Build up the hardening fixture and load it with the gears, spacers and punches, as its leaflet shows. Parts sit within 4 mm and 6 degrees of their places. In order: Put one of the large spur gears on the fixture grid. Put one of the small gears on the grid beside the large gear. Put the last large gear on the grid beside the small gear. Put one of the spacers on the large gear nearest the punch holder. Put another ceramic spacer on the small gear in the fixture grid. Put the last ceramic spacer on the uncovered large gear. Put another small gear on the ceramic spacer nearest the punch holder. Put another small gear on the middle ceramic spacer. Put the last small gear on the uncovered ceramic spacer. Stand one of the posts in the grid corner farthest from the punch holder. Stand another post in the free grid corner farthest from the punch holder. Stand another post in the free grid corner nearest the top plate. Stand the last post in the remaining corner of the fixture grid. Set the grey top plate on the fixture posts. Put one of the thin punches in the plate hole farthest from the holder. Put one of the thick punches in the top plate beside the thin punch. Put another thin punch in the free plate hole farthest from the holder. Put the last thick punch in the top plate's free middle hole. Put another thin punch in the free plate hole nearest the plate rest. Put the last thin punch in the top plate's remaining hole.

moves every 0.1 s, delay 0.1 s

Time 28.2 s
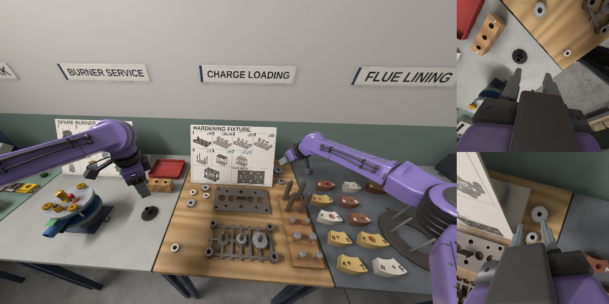C539 R571626390481586547592499539018e608564288 L431605333500600500551500414047e379549267

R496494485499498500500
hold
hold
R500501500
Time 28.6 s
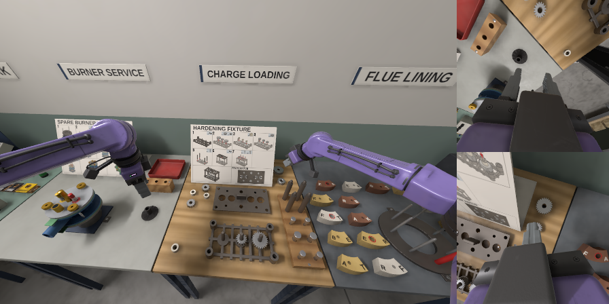C539 R570623384480586546591499541000e614561282 L431605333500600500551500414047e379548267

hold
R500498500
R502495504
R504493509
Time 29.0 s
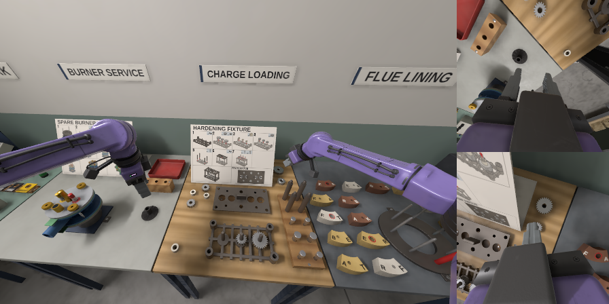C539 R570622384480587546591500542000e614561283 L431605333500600500551500414047e379548267

R508499518500499500500
R510510526
R511526532500498500500
R509538533500498500540
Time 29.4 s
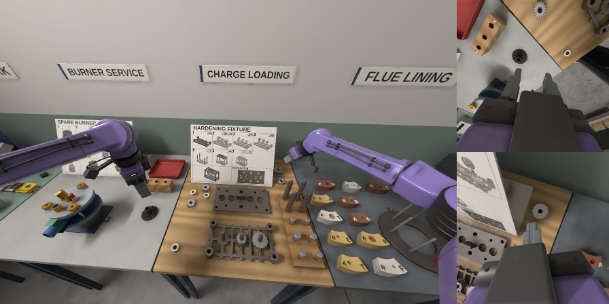C539 R573623391479587545590500543000e611562286 L431605333500600500551500414047e379548267

R505544528500498500540
R501543521501499500540
R499532512501499500536
R499521506
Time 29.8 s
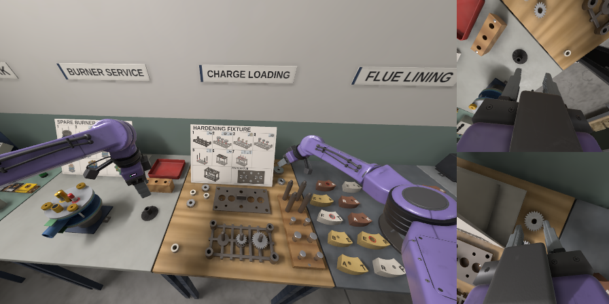C539 R574638400478587544589500545057e601572294 L431605333500600500551500414047e379548267

R500510503
R500506502
hold
hold
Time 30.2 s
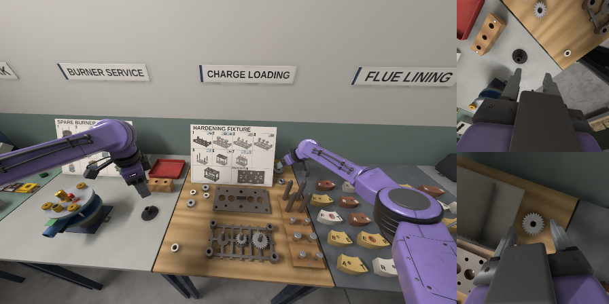C539 R574642401477587545589500545070e598576296 L431605333500600500551500414047e379548267

hold
R500501500
R498510502
R495521505
R495527507
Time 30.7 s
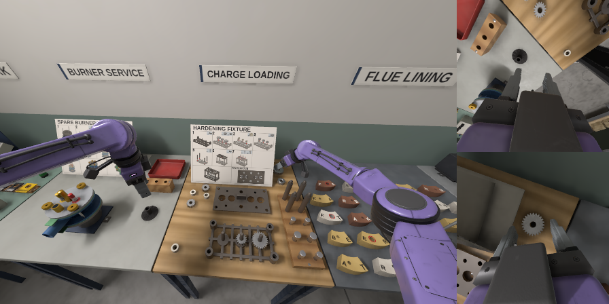C539 R574644402478587545589500545070e597577296 L431605333500600500551500414047e379548267

R495526507
R497518504
R498511502
hold
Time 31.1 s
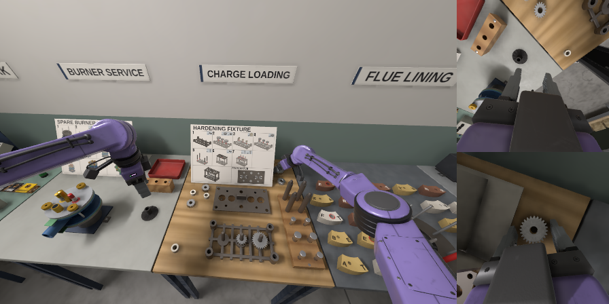C539 R572653404477587544589500545070e592583298 L431605333500600500551500414047e379548267

hold
hold
R500500500500500500460
R500500500500500500460
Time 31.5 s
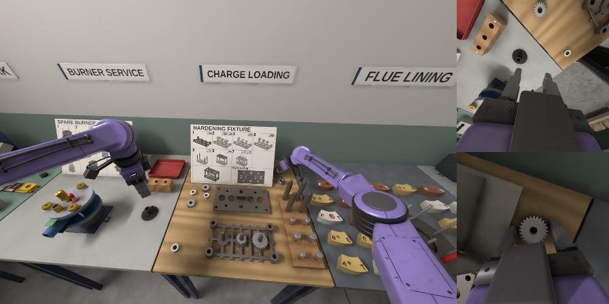C539 R572654404478587545589500545069e591583299 L431605333500600500551500414047e379548267

R500500500500500500460
R500500500500500500490
R500500500500500500490
R500500500500500500490
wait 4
R501488500e506496497
R501477500
